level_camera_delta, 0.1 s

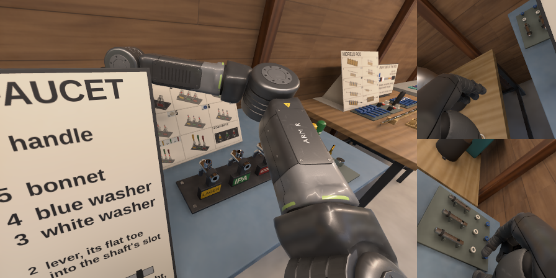R -293 283 397, -17 98 14, -96 -14 -23, 10, tips 15 29 124, 15 65 125, 6 44 74, -10 40 66, -21 39 60. L -386 204 -81, 0 100 0, 70 0 -71, 96, tips 15 12 123, 21 -106 124, 4 -106 125, -13 -107 122, -28 -104 102. Base. Head -45 29. Camera 440, 6 57 82, 100 -10 0

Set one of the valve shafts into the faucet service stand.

R454528482504488501501t500499500i500501500m500500500r500500500l500500500 L500500500500500500500 B500500500 E501500
